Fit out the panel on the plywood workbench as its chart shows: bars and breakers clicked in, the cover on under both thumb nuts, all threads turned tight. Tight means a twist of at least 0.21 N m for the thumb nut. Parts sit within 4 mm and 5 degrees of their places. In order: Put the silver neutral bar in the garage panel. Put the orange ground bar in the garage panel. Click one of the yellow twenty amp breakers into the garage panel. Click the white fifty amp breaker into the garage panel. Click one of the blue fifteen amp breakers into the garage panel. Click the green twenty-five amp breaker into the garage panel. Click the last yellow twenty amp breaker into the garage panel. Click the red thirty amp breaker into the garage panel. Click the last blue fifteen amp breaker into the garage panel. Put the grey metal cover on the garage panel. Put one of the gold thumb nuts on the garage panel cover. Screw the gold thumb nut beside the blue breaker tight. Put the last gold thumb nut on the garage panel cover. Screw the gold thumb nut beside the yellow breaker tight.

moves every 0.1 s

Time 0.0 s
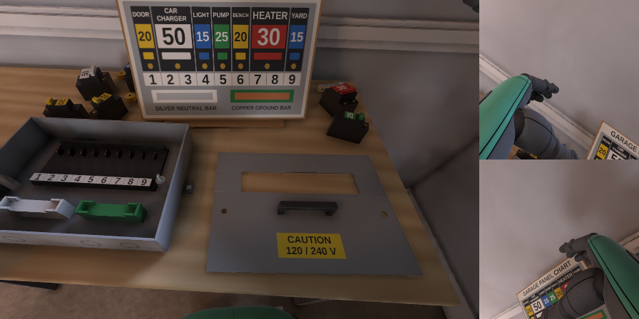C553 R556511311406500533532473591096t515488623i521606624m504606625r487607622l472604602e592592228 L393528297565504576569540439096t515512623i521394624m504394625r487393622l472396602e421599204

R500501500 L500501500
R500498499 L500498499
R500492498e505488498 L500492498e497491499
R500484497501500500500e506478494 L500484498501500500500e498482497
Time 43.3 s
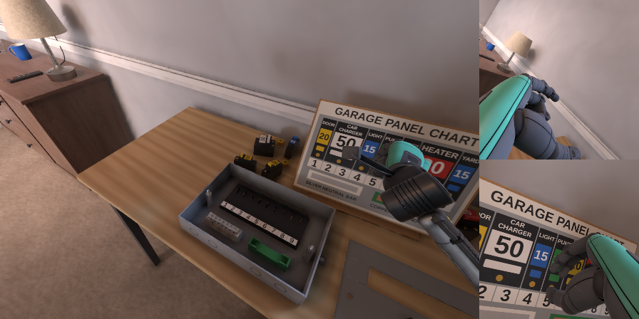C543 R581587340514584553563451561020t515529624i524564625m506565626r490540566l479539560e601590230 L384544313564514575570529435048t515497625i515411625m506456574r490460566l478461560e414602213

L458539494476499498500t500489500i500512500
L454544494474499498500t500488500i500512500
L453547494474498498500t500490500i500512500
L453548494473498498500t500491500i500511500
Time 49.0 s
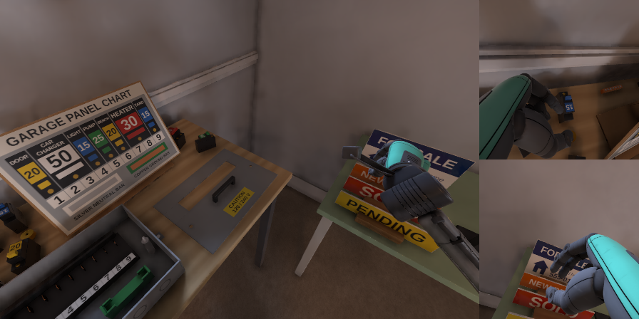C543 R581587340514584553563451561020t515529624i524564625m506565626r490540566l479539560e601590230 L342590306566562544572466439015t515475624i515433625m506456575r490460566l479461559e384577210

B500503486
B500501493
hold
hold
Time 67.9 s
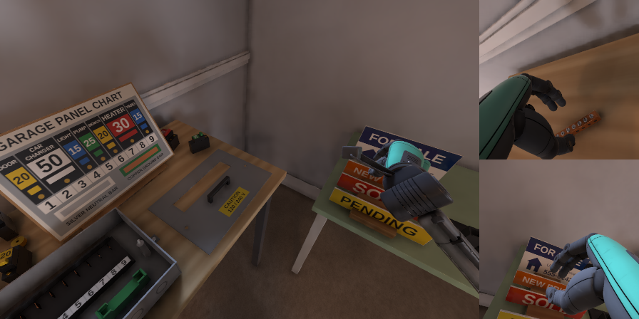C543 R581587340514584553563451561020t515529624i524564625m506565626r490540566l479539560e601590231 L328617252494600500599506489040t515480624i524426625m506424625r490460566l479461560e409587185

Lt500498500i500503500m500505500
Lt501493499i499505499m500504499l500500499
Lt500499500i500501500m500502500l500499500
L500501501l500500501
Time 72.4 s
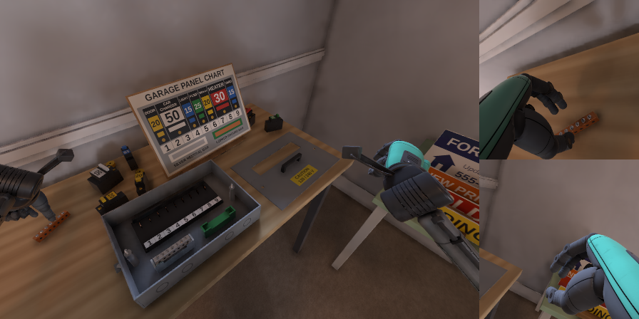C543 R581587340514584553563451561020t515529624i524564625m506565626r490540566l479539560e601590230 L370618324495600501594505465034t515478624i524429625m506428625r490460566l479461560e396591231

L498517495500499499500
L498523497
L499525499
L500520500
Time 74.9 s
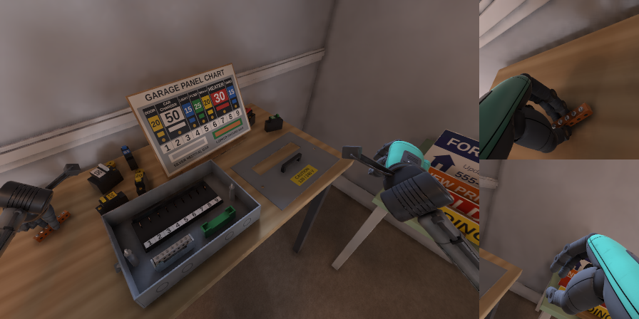C543 R581587340514584553563451561020t515529624i524564625m506565626r490540566l479539560e601590230 L369628323495600502594505466007t515467624i524445626m506445626r490460563l479461558e399593229

Lt502482494i498510497m499508496r500500497l501499497
Lr500500497
Li498510496r500500497l500500498
L500500500r500500497l500500498
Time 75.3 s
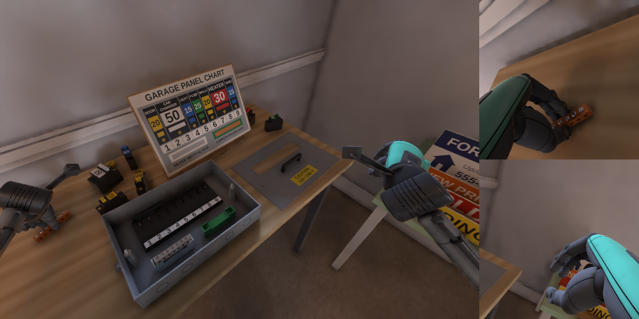C543 R581587340514584553563451561020t515529624i524564625m506565626r490540566l479539560e601590230 L369628323495600502594505466007t515467624i524446626m506445625r490460560l479460555e399593228

L500495500
L500488500r500499498l500499498
L500475500
L502463500e490492506
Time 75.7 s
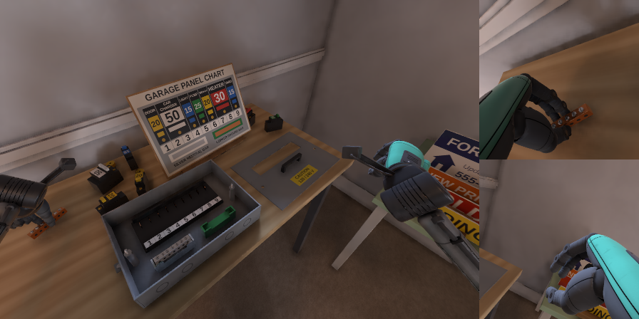C543 R581587340514584553563451561020t515529624i524564625m506565626r490540566l479539560e601590230 L369621323495600502594505466007t515467624i524446626m506445625r491459558l479459552e398593229

L511453500503502501500m500508496r499499499l500499498
L525453500506504503500
L546465499511506506500
L562480498515507508500r500499499
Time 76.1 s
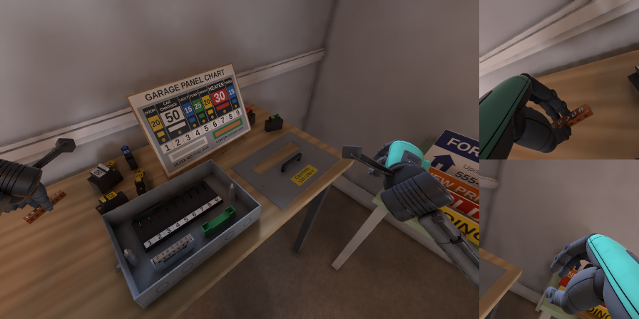C543 R581587340514584553563451561020t515529624i524564625m506565626r490540566l479539560e601590230 L382604323489599513591515462007t515467624i524446626m506445625r490458557l478458551e396592229

L571491497516509507500e512510483
L571494498515509505500e512509489
L571497499512510502500e514509497
L571501500509510500500e517511504
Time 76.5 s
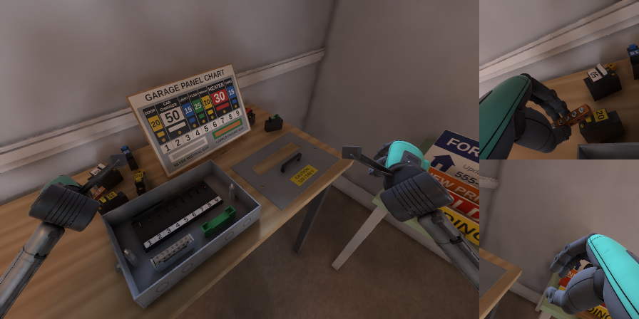C543 R581587340514584553563451561020t515529624i524564625m506565626r490540566l479539560e601590231 L406602324485594532585528456007t515467624i524446626m506445625r490458556l478458551e402596224

L570504501505510498500e520512510
L569509501503510497500e524513514
L568513501500510496500e527513516
L568518501496510496500e530512518
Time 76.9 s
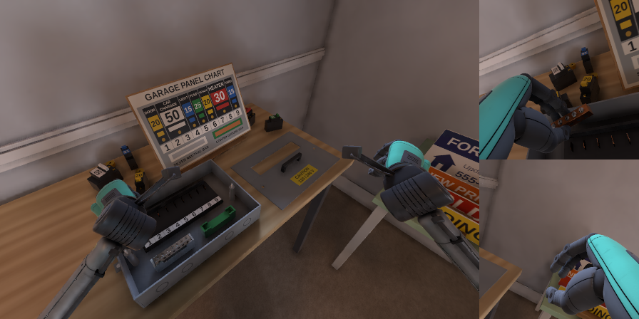C543 R581587340514584553563451561020t515529624i524564625m506565626r490540566l479539560e601590230 L438605324494593537579528445007t515467624i524446626m506445625r490458556l478458551e411601228

L568518502493510497500e535510524
L568517503490509498500e540509528
L567513504486509500500e546506535
L566509504483509502500e550501538
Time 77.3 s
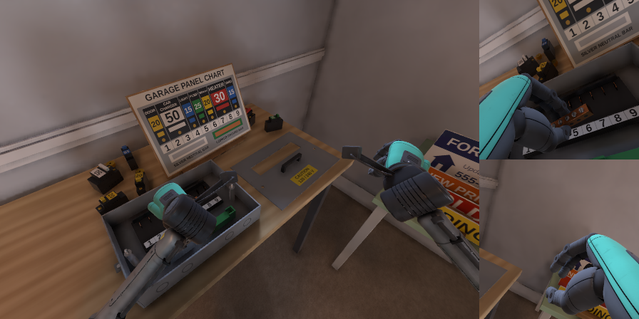C543 R581587340514584553563451561020t515529624i524564625m506565626r490540566l479539560e601590231 L462611325499597526573518434007t515467624i524446626m506445625r490458556l478458551e426605239

L558507503484508503500e546497535
L547505503486507502500e539494528
L532504502490505501500e527494519
L520502501494503500500
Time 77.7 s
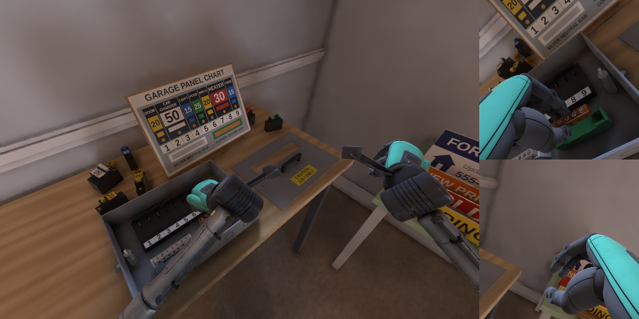C543 R581587340514584553563451561020t515529624i524564625m506565626r490540566l479539560e600590230 L482613326497600505565506424007t515467624i524446626m506445625r490458556l478458551e442603250

L509501500497501500500
hold
hold
hold
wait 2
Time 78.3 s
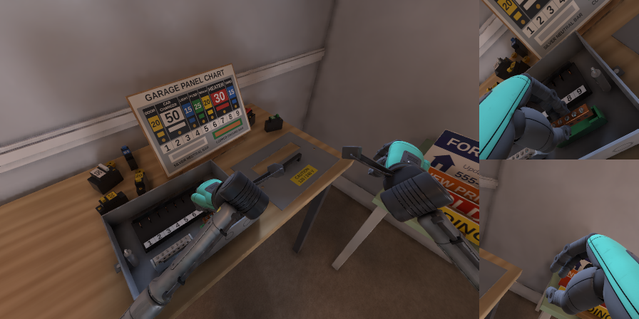C543 R581587340514584553563451561020t515529624i524564625m506565626r490540566l479539560e601590230 L484613326497600504565505424007t515467624i524446626m506445625r490458556l478458551e444602251

L499501500
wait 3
L499506500500498501500
L498510501499497502500
L498512501
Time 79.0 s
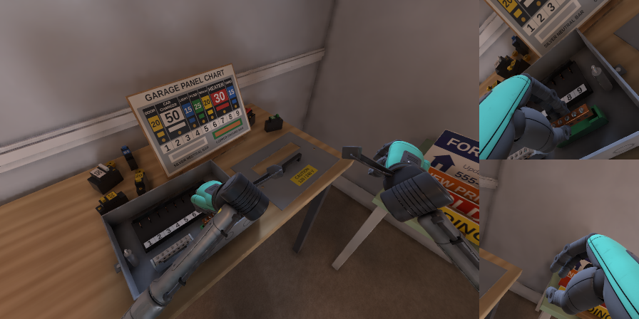C543 R581587340514584553563451561020t515529624i524564625m506565626r490540566l479539560e601590230 L483615326496600503566505425007t515467624i524446626m506445625r490458556l478458551e444603251

L499509500
L500509499
L500509500
L500509500
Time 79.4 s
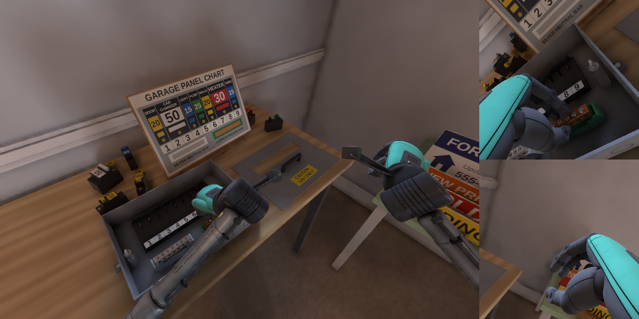C543 R581587340514584553563451561020t515529624i524564625m506565626r490540566l479539560e601590230 L483619326495600503567505426007t515467624i524446626m506445625r490458556l478458551e444603250

L500508500
hold
hold
L500505500t504477491i497512495m499510495l500500501
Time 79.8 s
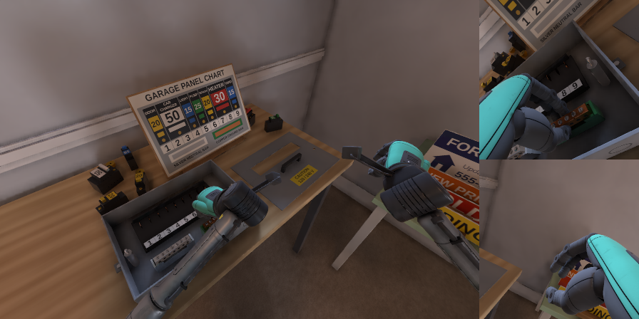C543 R581587340514584553563451561020t515529624i524564625m506565626r490540566l479539560e601590231 L483620326495600503567505426007t515467624i524446625m506445625r490458556l478458551e444603250

L500507500t506464483i495519491m499516491r500500501
L500509500t507457476i494523488m499520488r500499500
L500512500
L499514500
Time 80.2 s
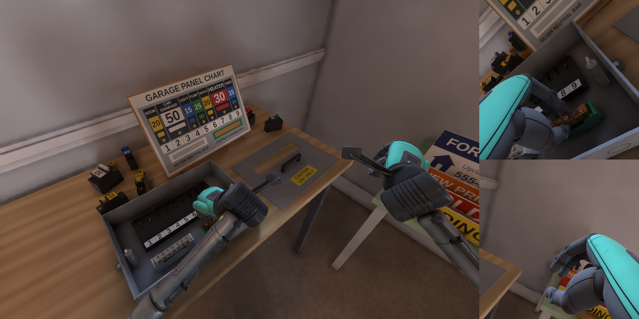C543 R581587340514584553563451561020t515529624i524564625m506565626r490540566l479539560e600590231 L483621327495600504567506426005t514466624i524446625m505445625r490457556l478458551e444603250

L499516500t507458476i494522489m500521487l500500499
hold
L499514500
L499510500
L499504500
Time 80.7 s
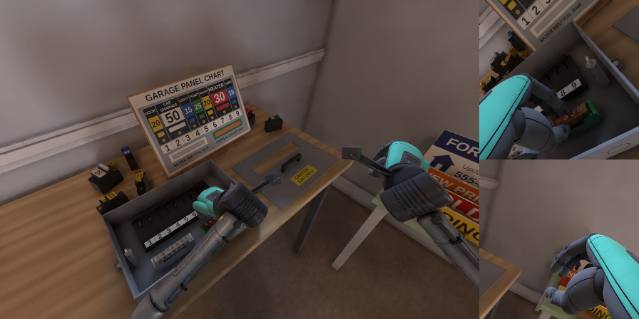C543 R581587340514584553563451561020t515529624i524564625m506565626r490540566l479539560e600590231 L483621327496600504567506426005t514466624i524446625m505446625r490457556l478458551e444603250

L499500500
L499498500
L499497500
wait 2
L500499500t503476491i497512495m500511494
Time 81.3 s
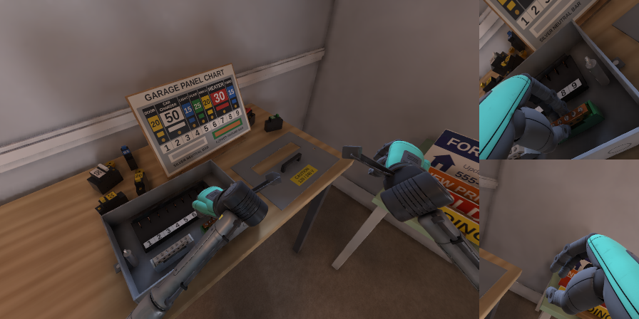C543 R581587340514584553563451561020t515529624i524564625m506565626r490540566l479539560e600590230 L483620326495600503566505425005t515466624i524446626m505445625r490457556l478458551e444603249

Lt499500500i500501500m500501500
L500494500t500501500i500499500m500499500
L499487500t500501500i500498500m499499500
L495476500502501499500t500501499i500498499m500498499e496497509
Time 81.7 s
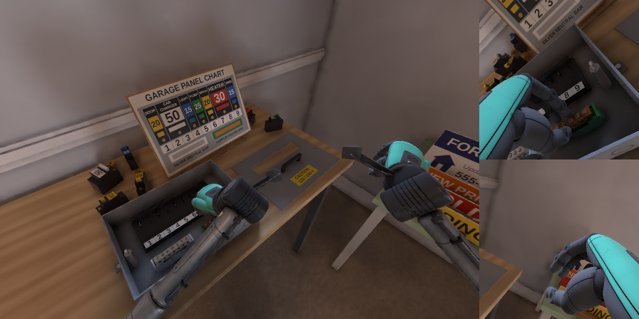C543 R581587340514584553563451561020t515529624i524564625m506565626r490540566l479539560e601590230 L483617326495600503566505425010t514469624i524444626m505444626r490457556l478458551e445603250

L487470500506502499500t500501499i500497499m500497499e487498506
L467475502514505497500t500506500i500490500m500491500r500502503l501501503e464503490
L448484504521508497500t500510500i500485500m500486500r500501503e440504470
L435491505522514499500t501514500i499483500m501483500r500502506l501502506e422497458
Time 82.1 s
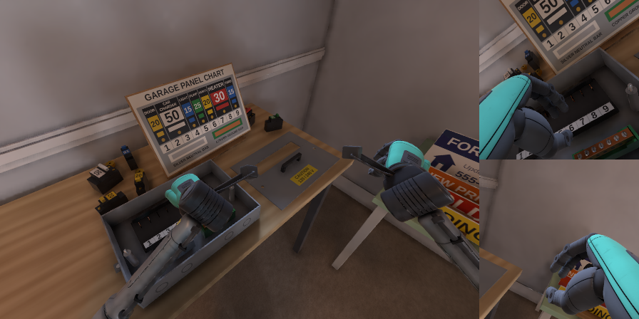C543 R581587340514584553563451561020t515529624i524564625m506565626r490540566l479539560e600590230 L468607328500597524560519423030t514477624i524432625m505432625r490458559l478459553e431604246

L432492506518518503500t501516500i499483500m501483500r500501504l500501503e416484456
L433493507511524509500t500517500i500483500m501483500r500500504e414468462
L435493508505529513500t500516500i500484500m500484500r500500502l500500502e415452468
L438493509499533515500t500509500r500500502e419435477
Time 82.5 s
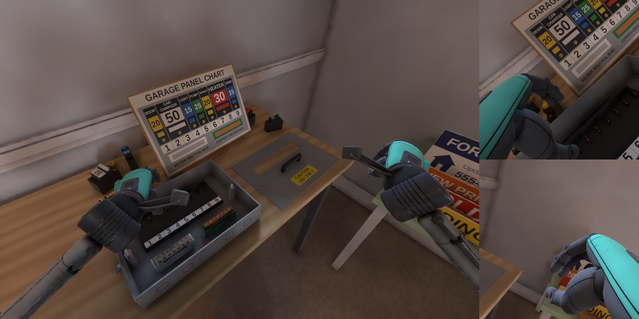C543 R581587340514584553563451561020t515529624i524564625m506565626r490540566l479539560e601590230 L442604332499593537527536410072t515497624i524410625m506410625r490459564l478461557e398592230

L443493509494535515500r500500502e428421486
L450495509490534512500r500500502l501500502
L456497508487533508500r500501501
L460500508485530505500
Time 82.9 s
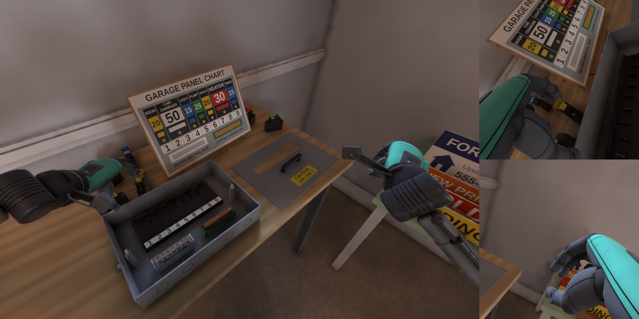C543 R581587340514584553563451561020t515529624i524564625m506565626r490540566l479539560e601590231 L423602334499597523478522405076t515499624i524408625m506408625r490460566l479461559e374562227

L462500509485528504500
L466502508486526502500
L472505507487524501500
L480509504489521501500
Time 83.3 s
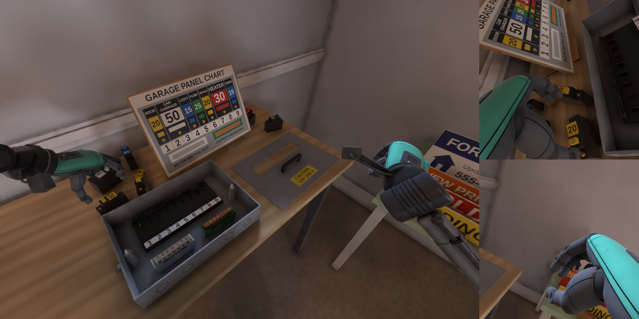C543 R581587340514584553563451561020t515529624i524564625m506565626r490540566l479539560e601590230 L410603337500600505446504416076t515499624i524408625m506408625r490460566l479461559e373556233

L489512502493514500500
L495511501496507500500
L498507500
L500503500
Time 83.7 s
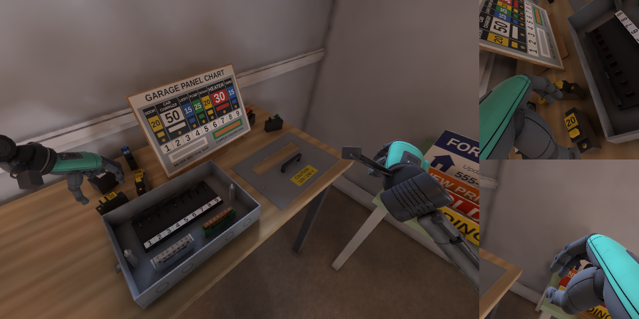C543 R581587340514584553563451561020t515529624i524564625m506565626r490540566l479539560e601590230 L408606337501600500438500421076t515499624i524408625m506408625r490460566l479461559e375560237

hold
hold
L499514500500499501500t500496500i500502500m500502500
L498526500t500491500i500508500m500507500
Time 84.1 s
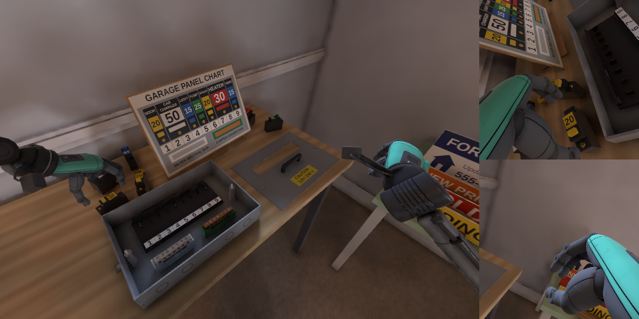C543 R581587340514584553563451561020t515529624i524564625m506565626r490540566l479539560e600590230 L407609337500600499439499421073t515497624i524409625m506409625r490460566l479461559e375561237

L498528500t500486500i500513500m500512500
L499519501501499500500t500487500i500512500m500512500
L500510501t500489500i500512500m500512500
Lt500491500i500511500m500512500
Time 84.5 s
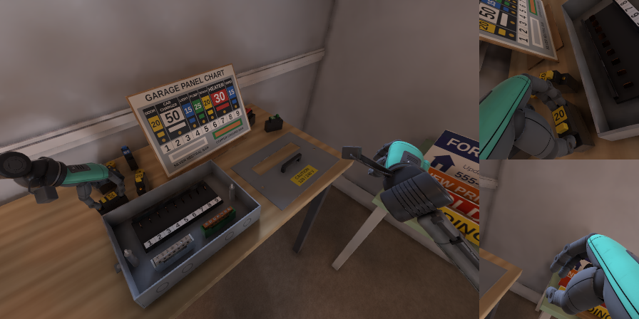C543 R581587340514584553563451561020t515529624i524564625m506565626r490540566l479539560e601590230 L407616337500600500440500420042t515482624i524425625m506424625r490460566l479461559e376564237

Lt500498500i500502500m500501500
L501501500t501488498i499504499m500503498r500500498l500500498
Lt502477495i499509498m500507497r500500497
Lt502474493i499512497m500511496r500500497l501500497
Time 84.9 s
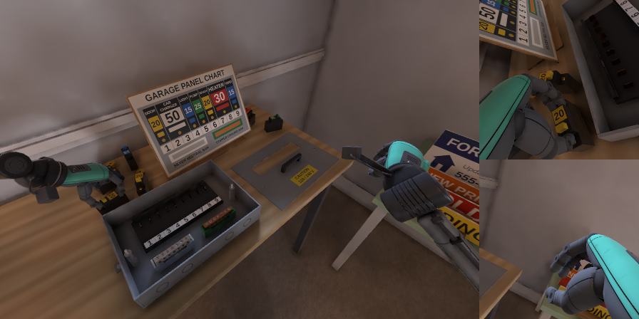C543 R581587340514584553563451561020t515529624i524564625m506565626r490540566l479539560e601590230 L407616337500600500440500420039t515479624i524425625m506425625r490460564l479461558e376564237

Lt502473492i499516496m500514496r500500497
Lr500500497l501500498
Li498516497r500500497l500500498
Lm499514496r500500497l500500498
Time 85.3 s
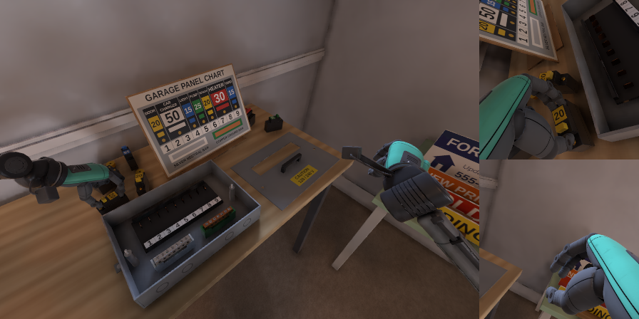C543 R581587340514584553563451561020t515529624i524564625m506565626r490540566l479539560e601590230 L407616337500600500440500420038t515479624i524426625m507426625r490460560l479460555e376564237

hold
L500500500t503473492r500499497l500499498
hold
hold
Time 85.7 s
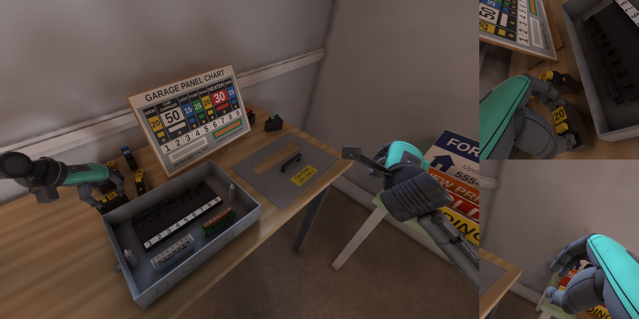C543 R581587340514584553563451561020t515529624i524564625m506565626r490540566l479539560e601590230 L407616337500600500440500420038t515479624i523426625m506426625r491459557l479460552e376564237

L500495500r499499499l500499499
L500488500
L500476500
L501465500r500498499l500499499
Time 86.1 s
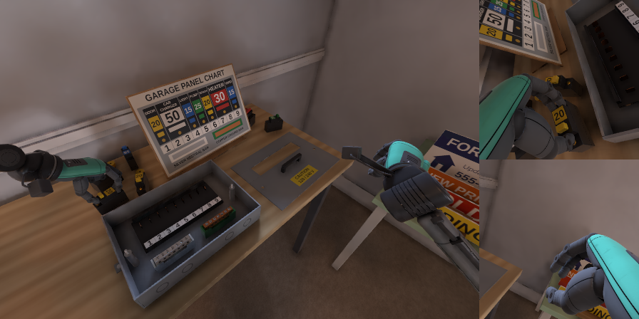C543 R581587340514584553563451561020t515529624i524564625m506565626r490540566l479539560e601590230 L407609337499600500440500420038t515479624i523426625m506426625r490459557l478459552e376562237

L502452499501498500500
L505448496503493500500
L510461491507483501500
L516482486510475501500
